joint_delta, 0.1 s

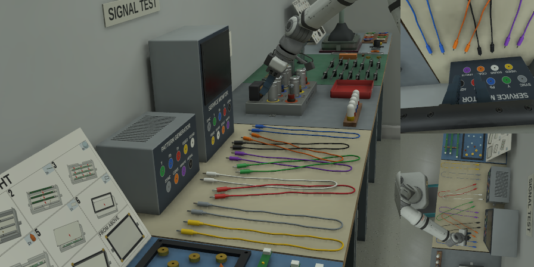R joints 44 22 101 30 36 -56, 542 -376 179, 50 -8 -86, 16 99 0, 23. Torso joints 372. Camera 380 1316 631, 21 -92 -33, -98 -20 -7

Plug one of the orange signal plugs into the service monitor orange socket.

R500497496495505506500 T475
